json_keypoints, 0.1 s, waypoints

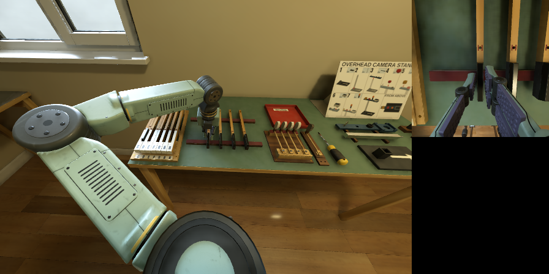R 683 -23 63, 17 -2 -99, -8 -100 0, 15. Camera 236 -2 518, 69 -1 -73, -2 -100 0
{"arm": {"points": [662.7, -21.2, 181.2, 684.6, -5.4, 63.0, 681.9, -40.6, 63.0]}}

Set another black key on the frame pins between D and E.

{"arm": {"points": [662.4, -22.5, 178.7, 684.4, -5.8, 60.6, 681.6, -41.1, 60.4]}}
